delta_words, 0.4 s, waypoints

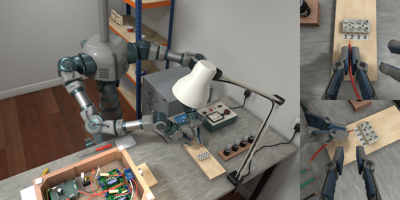R 232 892 810, 74 67 5, 6 0 -100, 22. L 291 919 835, 28 76 -58, -89 -1 -45, 4. Base. Camera 981, 2 61 79, 100 -3 0

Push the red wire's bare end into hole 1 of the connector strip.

R right 11 down 10 near 1 cw 1 L right 8 near 1 cw 1 close 3 B500500500
